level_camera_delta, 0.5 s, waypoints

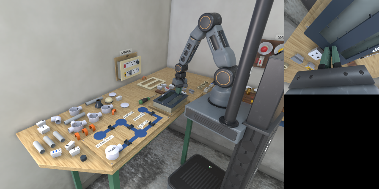R 275 558 1121, 0 100 2, -93 0 -36, 8. Base. Camera 626, 0 46 89, 100 0 0

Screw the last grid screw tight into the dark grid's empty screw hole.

R500499498499622502492 B500500500
